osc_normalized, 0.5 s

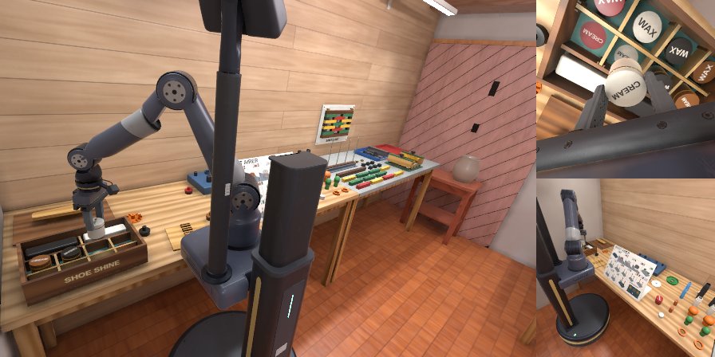R 308 391 147, 1 0 -100, -80 60 0, 49. Base. Camera -588 481 688, 68 -62 -39, -62 -77 12

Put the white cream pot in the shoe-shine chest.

[-0.006, -0.003, -0.365, 0.000, 0.000, 0.000, 0.21, 0.000, 0.000, 0.000]
